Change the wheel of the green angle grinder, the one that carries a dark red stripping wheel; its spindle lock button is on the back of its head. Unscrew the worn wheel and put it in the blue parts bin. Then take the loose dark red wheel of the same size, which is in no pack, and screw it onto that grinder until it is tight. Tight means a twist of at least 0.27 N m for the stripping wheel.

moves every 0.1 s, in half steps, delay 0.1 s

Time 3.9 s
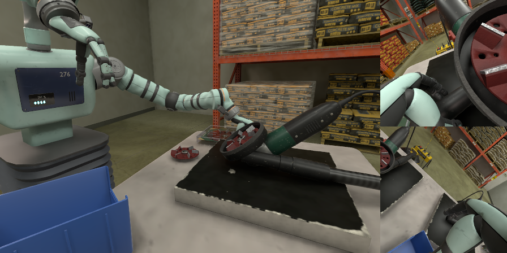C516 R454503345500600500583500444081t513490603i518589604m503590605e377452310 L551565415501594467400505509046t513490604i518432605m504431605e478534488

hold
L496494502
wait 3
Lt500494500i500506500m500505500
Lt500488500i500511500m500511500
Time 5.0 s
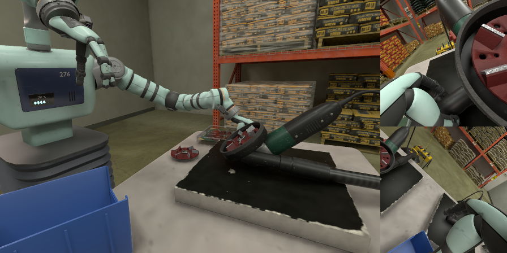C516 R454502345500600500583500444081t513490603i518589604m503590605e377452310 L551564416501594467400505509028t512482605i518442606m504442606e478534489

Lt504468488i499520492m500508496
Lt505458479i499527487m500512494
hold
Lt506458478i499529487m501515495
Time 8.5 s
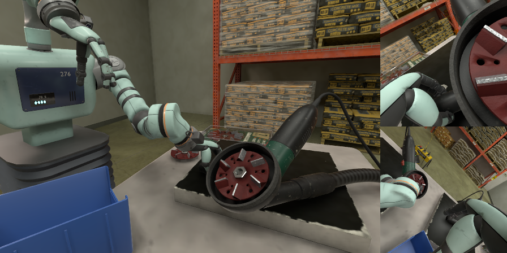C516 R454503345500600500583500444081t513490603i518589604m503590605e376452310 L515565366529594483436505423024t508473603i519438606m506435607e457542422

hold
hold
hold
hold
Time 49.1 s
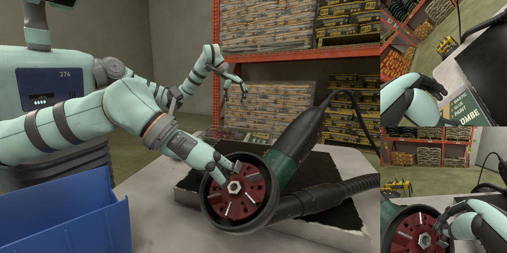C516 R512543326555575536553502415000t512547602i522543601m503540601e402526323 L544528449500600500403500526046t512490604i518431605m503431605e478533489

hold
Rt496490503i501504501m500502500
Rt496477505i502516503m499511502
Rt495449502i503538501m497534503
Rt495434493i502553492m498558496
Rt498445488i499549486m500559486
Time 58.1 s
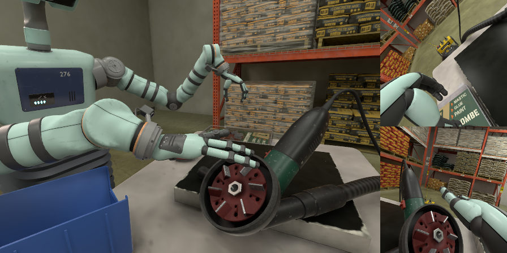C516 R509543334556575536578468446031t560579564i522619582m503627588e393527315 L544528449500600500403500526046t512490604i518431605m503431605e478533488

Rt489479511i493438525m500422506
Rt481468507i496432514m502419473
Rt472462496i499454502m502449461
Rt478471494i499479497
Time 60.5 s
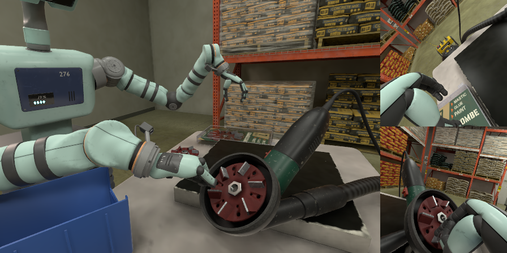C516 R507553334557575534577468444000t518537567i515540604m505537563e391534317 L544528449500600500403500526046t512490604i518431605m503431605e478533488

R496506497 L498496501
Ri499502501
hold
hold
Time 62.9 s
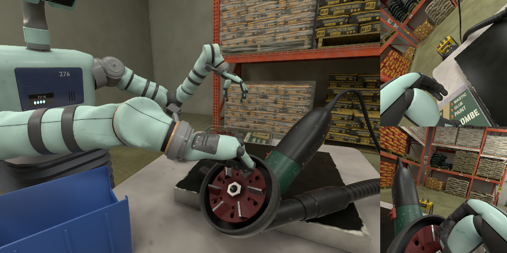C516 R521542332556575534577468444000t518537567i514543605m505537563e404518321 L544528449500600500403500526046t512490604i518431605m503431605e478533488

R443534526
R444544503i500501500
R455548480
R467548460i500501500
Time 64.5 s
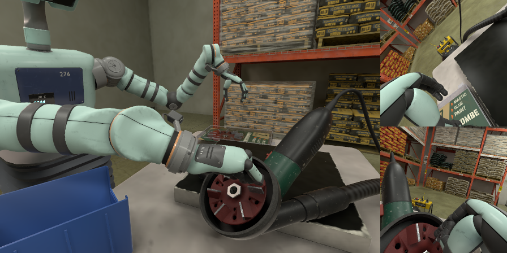C516 R523544325556575534577468445000t518537568i515538604m505537563e407510320 L544528449500600500403500526046t512490604i518431605m503431605e478533488

R459504558
R451518546i498508501
R457522530i499505500
R468520516i499504500e481516489
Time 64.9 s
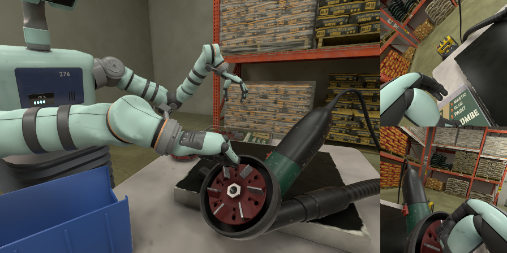C516 R517543335557575534576468444000t518537567i514545606m505537563e400518316 L544528449500600500403500526046t512490604i518431605m503431605e478533488

R483514506i499503500
Ri499503500
Ri499502500
Ri499502500
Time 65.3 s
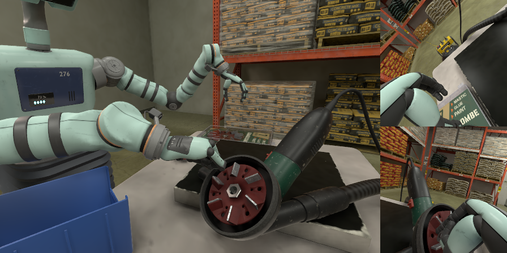C516 R511546338557575534576468444000t518537567i514546606m505537563e397520315 L544528449500600500403500526046t512490604i518431605m503431605e478533488

Ri500501499
Ri500501499 L497496495500504500500
Ri500501499 L495496476503514501500
Ri500501499 L490498447504530500500
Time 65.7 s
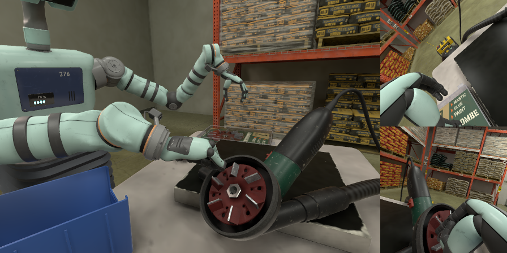C516 R511546338556575534577468444000t518537567i514544606m505537563e397520315 L544528448500600500404500527046t512490604i518431605m503431605e478533488

Ri500501499 L482498418506546499500e515484477
Ri500501499 L469498392511562499500e522474476
Ri500501499 L457500376513576498500e524468468
Ri500501499 L445506365512588496500e523464462
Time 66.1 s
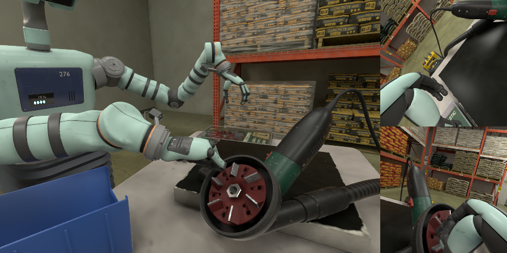C516 R511546338556575534577468444000t518537567i514543605m505537563e397520314 L540528431501600506418497557046t512490604i518431605m503431605e482529484

L432510362512596496500e524456459
Ri500502500 L422514369512600496500e525450456
Ri500502500 L414520380510602497500e523446455
Ri500502500 L416526397505598497500e520442459
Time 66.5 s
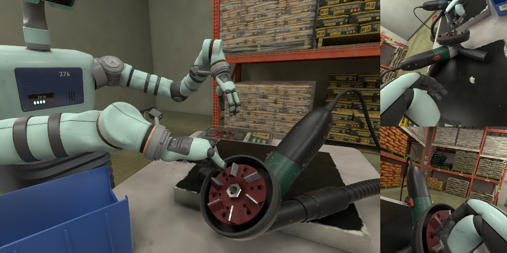C516 R511546338556575534577468444000t518537567i514543605m505537563e397520315 L527531402511598513473490596046t512490604i518431605m503431605e487520475

Ri499502500 L423530415502592499500e517440463
Ri499502500 L435534436499582498500e514438464
L452532452496570497500e509438469
L473528469494558496500e506438472
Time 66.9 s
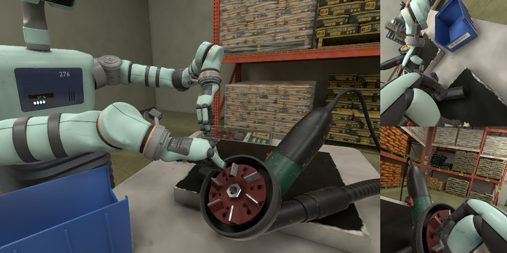C516 R511546338556575534577468444000t518537567i514543605m505537563e397520315 L511538382521598506540485591046t512490604i518431605m503431605e491506467

L493526481490548494500e505440478
L509520491488536490500e501444484
L524514499488526488500e498450487
L534508506488518486500e497456490
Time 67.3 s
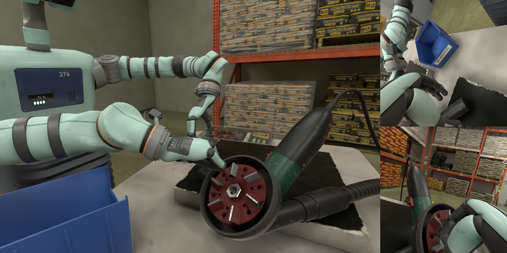C516 R511546338556575534577468444000t518537567i514542605m505537563e397520314 L508544377525597494568487572046t512490604i518431605m503431605e492493464

L539504512490512485500e496462493
L537500513493510486500e496470493
Ri499503500 L532496511494506487500e498482492
Ri499503500 L522496509496502491500e499490494
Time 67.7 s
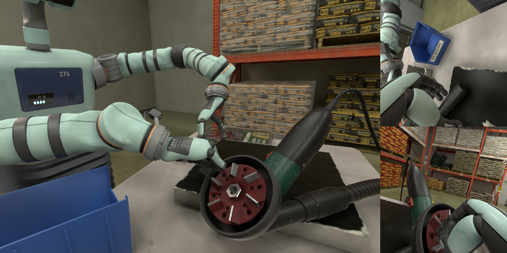C516 R511546338556575534577468444000t518537567i514542605m505537563e397520314 L516546378534593483575485564046t512490604i518431605m503431605e491483463

Ri499503500 L510496506e499494494
Ri499503500 L502498504501500497500
Ri499503500
Ri499503500
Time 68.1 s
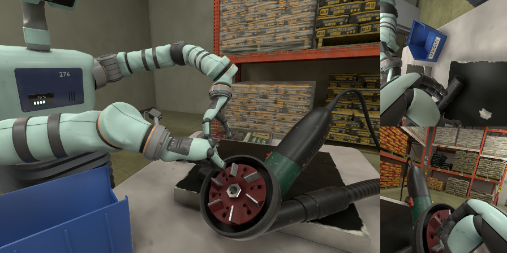C516 R511546338556575534577468444000t518537567i514543605m505537563e397520314 L520546379538590480575482563046t512490604i518431605m503431605e491481463

Ri499503500
Ri499503500
Ri499503500
Ri499503500 L499498503
Ri499503500
Ri499503500
Ri499503500
Ri499503500
Ri499503500 Lt500501500i500499500m500499500
L492502493
L485510478e502524481
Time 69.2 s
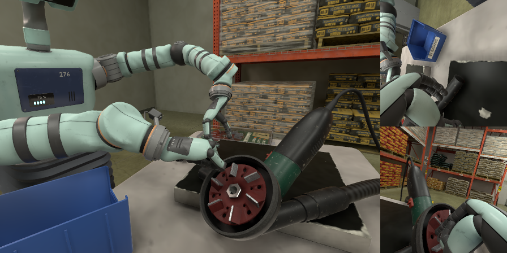C516 R511546338556575534577468444000t518537567i514543605m505537563e397520314 L520546379539590481575481563047t512490604i518431605m503431605e491481463

L477516462
L470522452
L465528443
L466532441
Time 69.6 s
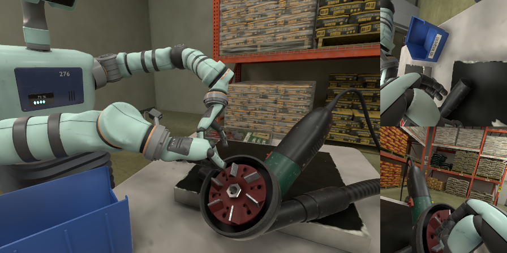C516 R511546338556575534577468444000t518537567i514543605m505537563e397520315 L515551370538590481575481563048t512490604i518431605m503430605e491485457

L479538452
L496542469
L506540481e492536466
L511534490e493530472
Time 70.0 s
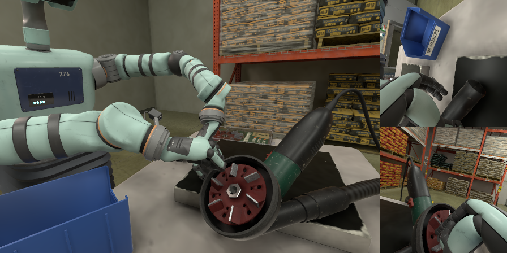C516 R511546338556575534577468444000t518537567i514543605m505537563e397520315 L512560360538590481575481563048t512490604i518431605m503430605e490491447

L509524496
L506516499
L503506501
hold
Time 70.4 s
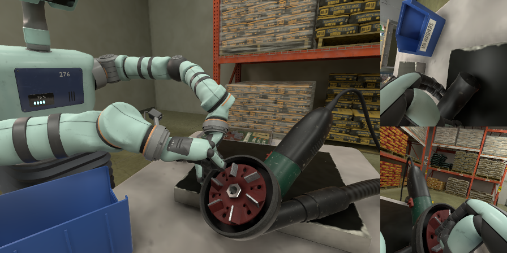C516 R511546338556575534577468444000t518537567i514543605m505537563e397520314 L514565359538590481575482563048t512490604i518431605m503430605e489496443

hold
Lt501498500i500502500m500502500
Lt501492500i500507500m500507500
Lt500488500i500512500m500512500
Lt500489500i500512500m500512500
Ri499504500 Lt500490500i500512500m500501500
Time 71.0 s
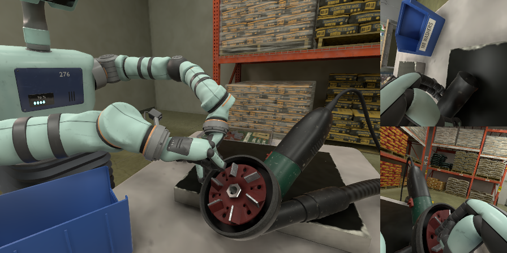C516 R511546338556575534577468444000t518537567i514543605m505537563e397520314 L515565359539590481575481563039t513486604i518435605m503434605e489496443

Ri499503500 Lt500498500i500503499m500502499
Ri499504500 Lt502481494i499512496m500508497
Ri499504500 Lt504466485i499522491m500514495
Ri499504500 Lt506459479i499527488m500516494
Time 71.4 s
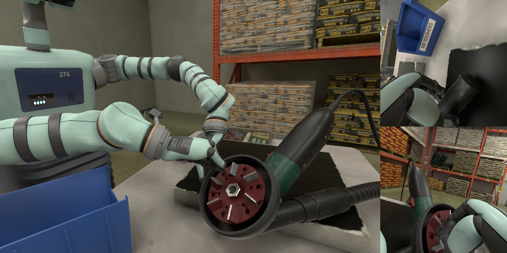C516 R511546338556575534577468444000t518537567i514542605m505537563e397520314 L515565359539590481575481563028t512481605i518442605m503438605e489496443

Lt506461480
Ri499505500 Lt506459479i499528488m501517495
hold
Lt507460478
Ri499505501
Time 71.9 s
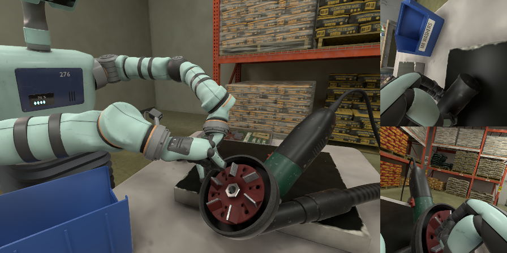C516 R511546338556575534577468444000t518537567i514542605m505537563e397520314 L515566359538590481575481563026t511479604i516443605m503439605e489497443

Ri499506501
Ri499506501
Ri499506501
Ri499506501
Ri499506501 L496494502500492500500
R497500504i499506501 L494494505500484500500
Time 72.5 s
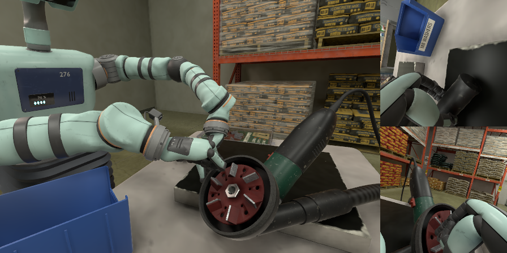C516 R511546338556575534577468444000t518537567i514542605m505537563e397520314 L515566359538590481576482563026t511480604i517443605m504439605e489497443

Ri499507501 L493492508499478498500
Ri499507501 L494492510499478498500t510459478i500527488m500517493
Ri499507501 L493492512500486500500
Ri499507501 L494492514
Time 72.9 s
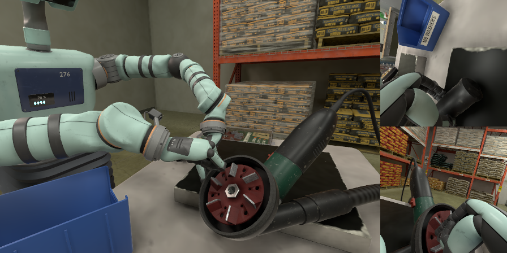C516 R511546338556575535577468444000t518537567i514542605m505537563e397520314 L514566360541590485567482572026t506479604i517444605m504438606e489493445

Ri499507501 L494492514t515459478i499525488m500519493
R497500504i499508501 Lt512460479i498526487
Ri499508501
Ri499508501 L492492511
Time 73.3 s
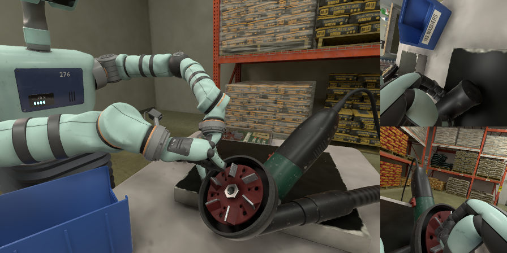C516 R511546338556575535577468444000t518537567i514541605m505537563e397520314 L514566360540590486565482574025t504479603i517444605m503438605e489493446

R498500505i498509501
Ri498510502 L492492511501498497500
hold
L490492507
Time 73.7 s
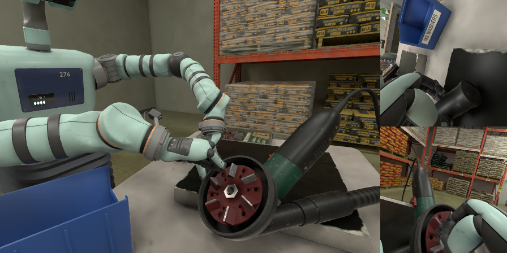C516 R511546338556575535577468445000t518537567i514541605m505537563e397520314 L515566360540590486565482574025t503479603i519446604m502438605e489493446

L489492505502496499500
L488492504500494500500
Ri498511502 L487492502499494498500
Ri498511502 L485492501
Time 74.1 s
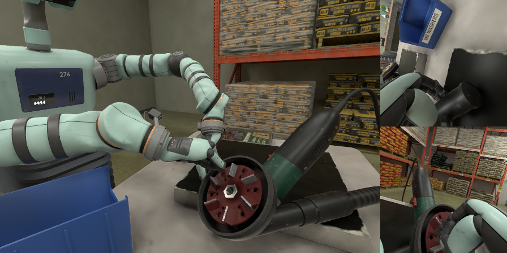C516 R511546338556575535577468444000t518537567i514541605m505537563e397520314 L514566360540591487563483575024t502479603i519446604m503438605e489492446

Ri498511502 L484490499i497523489m501518494
hold
Ri498510501
R499502507
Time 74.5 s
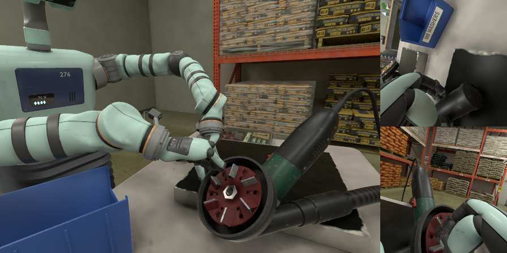C516 R511546337556575534577468444000t518537567i514543605m505537563e397520314 L514566360541590487562482576024t502480603i520448604m503439605e489492445

hold
Lt513462484i496519491m501515495
Ri499509501 L493490504502508499500t505483496i498508497m500506498
Ri499508501 L501490502502516499500t500501500i501500500m499500500
Ri499508501 L503490501499514498500i501499500m500499500
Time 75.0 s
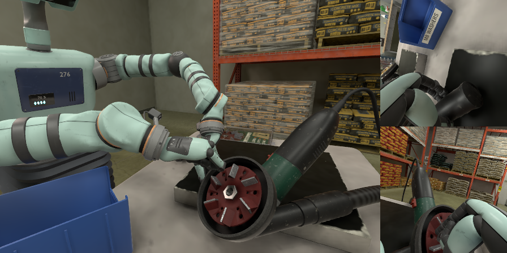C516 R511546338556575534577468444000t518537567i514544606m505537563e397520314 L514566360540590487565482574026t502481603i519447604m503439605e489492445

Ri499507501 Lt499501500i501499500m500498500
Ri499506501 L495484504t499502500m500498500e498488496
L487470506t500505500i500498500m500496500
Ri499506500 L483450511501496502500t505509500i499490500m500491500
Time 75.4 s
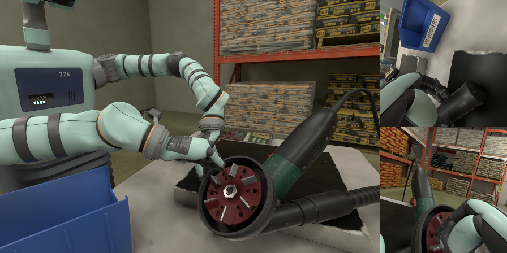C516 R511546338556575534577468445000t518537567i514544606m505537563e397520314 L513563360541590484568482571031t502483603i521444605m503436605e489493445

L483436515499490503500t508512501i498483501m500486500
Ri499505500 L497432517495482507500t508515501i498481501m500483500
L513438518492474511500t506516500i498481500m500482499
Ri499503500 L525446519492470511500t504516499i498486499
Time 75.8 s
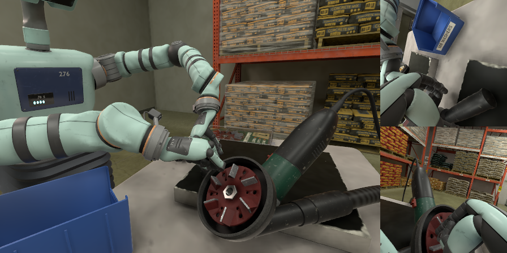C516 R511546338556575534577468444000t518537567i514544606m505537563e397520315 L512550363539591486561486578063t510497605i519425606m503420606e490483451

Ri499503500 L529450517492470511500i499489498e498472514
Ri499503500 L529452514492468511500m500498500
Ri499503500 L528454511492468511500
L525462501492470511500
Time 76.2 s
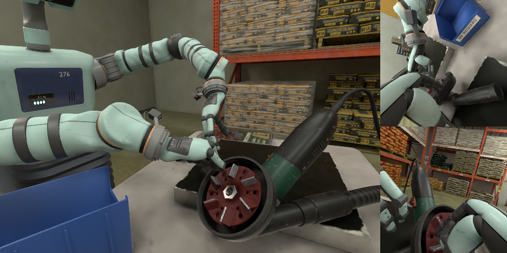C516 R511546338556575534577468444000t518537567i514543605m505537563e397520314 L518540366534593489541496591081t513511603i518412604m503410605e489476456

Ri499503500 L524470490490470512500
L523478478490468512500
L523484469490470512500
L520488463490470512500
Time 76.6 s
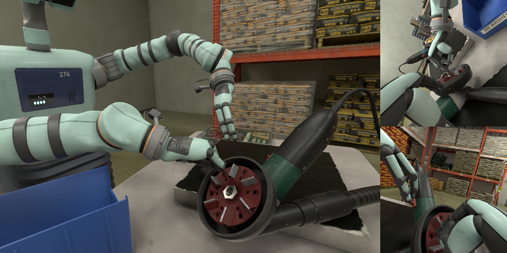C516 R511546338556575534577468444000t518537567i514543605m505537563e397520314 L523535363528595490519505598081t513511603i518411604m503410605e488473455

Ri500503500 L520490463490470512500
Ri500503500 L522488463489470510500
Ri500503500 L522488463487468511500
Ri499503500 L520488463487468511500
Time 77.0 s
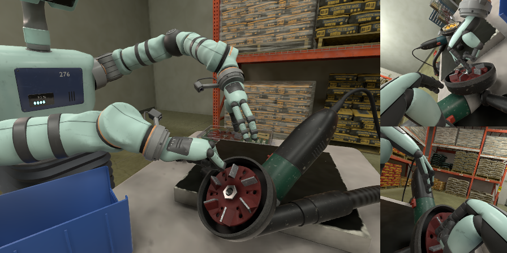C516 R511546338556575534577468444000t518537567i514543605m505537563e397520314 L528533354522597488495513599081t513511603i518411604m503410605e487473446

Ri499503500 L519488462489470510500
Ri499503500 L517490467491474509500
Ri500502500 L515492472491476509500e491526464
Ri500502500 L512492479492482506500
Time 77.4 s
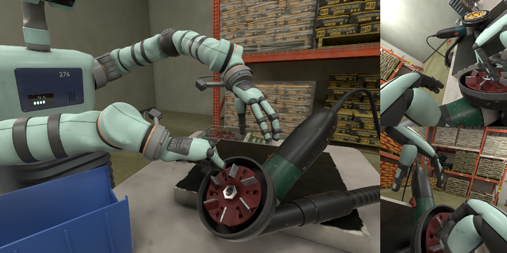C516 R511546338556575534577468444000t518537567i514543605m505537563e397520314 L532531347517597485475519595081t513511603i518411604m503410605e484474437

Ri500502500 L507494488495488504500
Ri499503500 L502496495498492501500
Ri499503500
Ri499503500 L496496502500500500500
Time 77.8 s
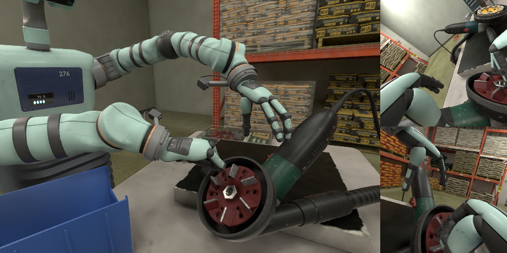C516 R511546338556575534577468444000t518537567i514542605m505537563e397520315 L534530343515597483464521591081t513511603i518411604m503410605e483477433

Ri499503500
Ri499503500
Ri499503500 L497498504
Ri499503500
hold
L498498505
hold
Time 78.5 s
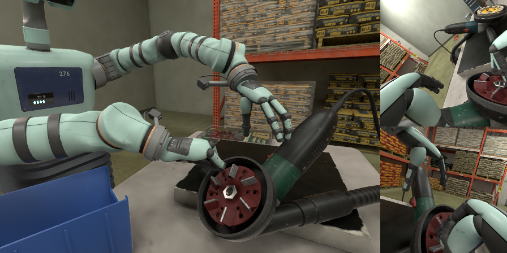C516 R511546338556575534577468444000t518537567i514542605m505537563e397520315 L534530343515598484464521591081t513511603i518411604m503410605e483477433

hold
hold
R500498504 L497494504
Re506506499 Le504506498
R498496505e507514492 L495494503e507508501
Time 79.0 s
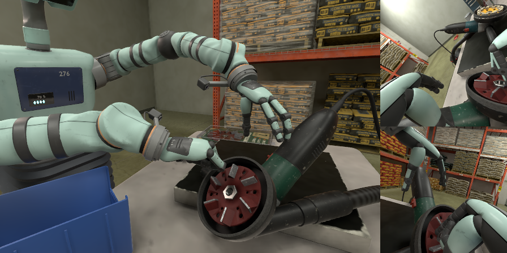C516 R511546338556575534577468444000t518537567i514542605m505537563e397520315 L534530343515598484464521591081t513511603i518411604m503410605e483477433

Ri499504500e508520485 Le510510502
Ri499503500e510522484 L499492503e511510504
Ri499504500e511524481 L499494503e511512504
Ri499504500e514526482 Le511514504
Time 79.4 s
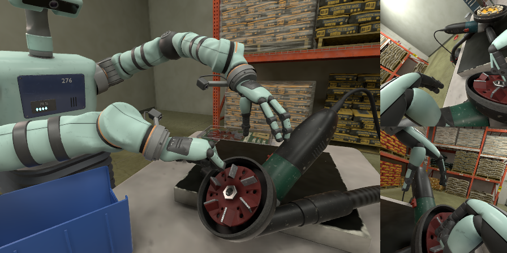C516 R511546338556575534577468444000t518537567i514542605m505537563e398524311 L534530343515598484464521591081t513511603i518411604m503410605e484477434

R500498504i499504500e514526484 L497496504e510516502
Ri499504500e512522488 L496496502e507516501
R500500504i499505500e510516493 L498498501e506516499
Re507510496
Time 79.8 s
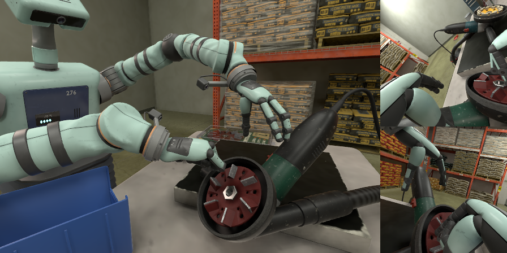C516 R511546338556575534577468444000t518537567i514541605m505537563e400529307 L534531343515598483464521591081t513511603i518411604m503410605e486479436

Ri499506501
Ri499506501
Ri499506501
Ri499506501
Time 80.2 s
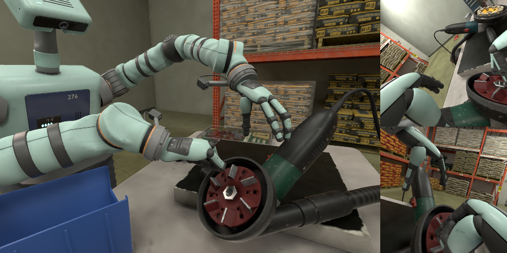C516 R511546338556575534577468444000t518537567i514542605m505537563e401530306 L534530343515598483464521591081t513511603i518411604m503410605e486479436

Ri499506501
Ri499506501 L498506501
Ri499506501 L503518496504500503500
Ri499506501 L507530492509498504500
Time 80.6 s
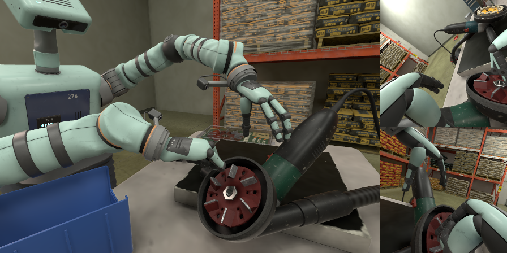C516 R511546338556575534577468444000t518537567i514542605m505537563e401530306 L534531343515598483464521591081t513511603i518411604m503410605e487480436

Ri499506501 L508544485514498506500
Ri499506501 L507552483514500506500
Ri499506501 L507558487512500505500
Ri499506501 L507558492509498504500
